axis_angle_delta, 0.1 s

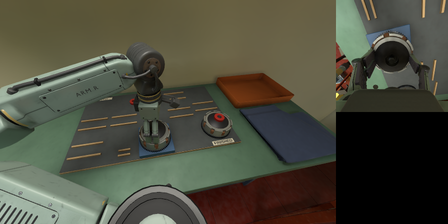R 520 -17 943, 0 0 -100, 98 -22 0, 84. Base. Camera 236 -15 1313, 69 -13 -71, -18 -98 0

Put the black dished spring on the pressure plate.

position: 0.0 0.0 -0.3; gripper: 9.4
base: 0.0 0.0 0.0
